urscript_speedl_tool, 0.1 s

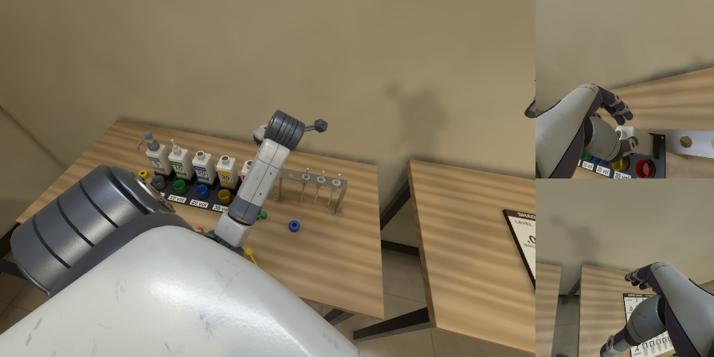R 417 201 321, 0 100 0, 69 0 72, 96, tips 15 -12 123, 21 106 124, 4 106 125, -13 107 122, -28 104 102. L 16 524 507, -2 100 6, 28 7 -96, 25, tips 15 -27 124, 23 -67 126, 6 -67 125, -10 -40 66, -22 -39 60. Base. Head 44 52. Camera 774, 0 79 61, 100 0 0

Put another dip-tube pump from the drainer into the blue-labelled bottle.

speedl(in_tool([0.000, 0.000, 0.000, 0.00, 0.00, 0.00]), a=5) # right
rq_move(0) # right
set_thumb([0.000, 0.000, 0.000]) # right
set_index([0.000, 0.000, 0.000]) # right
set_middle([0.000, 0.000, 0.000]) # right
set_ring([0.000, 0.000, 0.000]) # right
set_little([0.000, 0.000, 0.000]) # right
speedl(in_tool([0.232, 0.127, 0.005, -0.03, 0.03, 0.15]), a=5) # left
rq_move(184) # left
set_thumb([0.000, 0.000, 0.000]) # left
set_index([0.000, 0.000, 0.000]) # left
set_middle([0.000, 0.000, 0.000]) # left
set_ring([0.000, 0.000, 0.000]) # left
set_little([0.000, 0.000, 0.000]) # left
set_base([0.000, 0.000, 0.00])
set_head([0.00, 0.00])
